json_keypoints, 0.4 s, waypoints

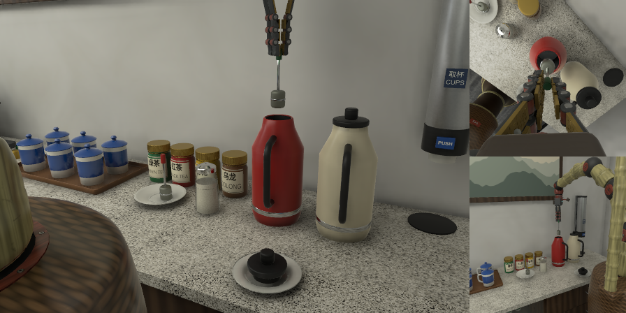R 745 -39 426, 0 0 -100, 70 -71 0, 11. Camera -94 -370 462, 84 45 -31, 47 -88 -2
{"arm": {"points": [745.6, -38.8, 546.2, 734.2, -28.2, 426.2, 756.2, -50.4, 426.2]}}

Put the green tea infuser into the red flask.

{"arm": {"points": [747.4, -39.6, 515.9, 739.9, -33.0, 395.9, 754.0, -47.2, 395.9]}}
